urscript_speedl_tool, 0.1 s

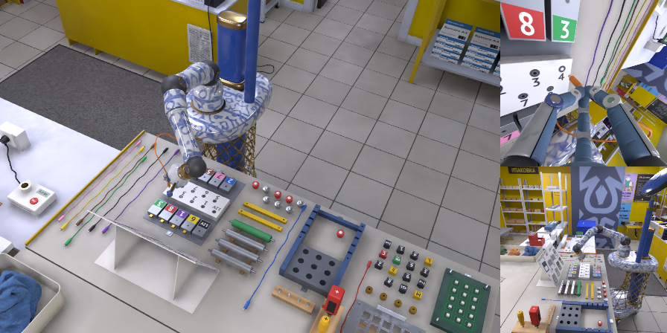R -260 1429 1278, -48 76 45, -49 -65 58, 0, tips 0 -5 148, 5 4 149, -6 4 149. Base. Camera 2382, 3 72 69, 100 -4 0

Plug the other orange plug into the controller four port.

speedl(in_tool([0.001, -0.011, 0.006, -0.05, -0.01, -0.06]), a=5)
rq_move(235)
set_thumb([0.000, 0.000, 0.000])
set_index([0.000, 0.000, 0.000])
set_middle([0.000, 0.000, 0.000])
set_base([0.000, 0.000, 0.00])
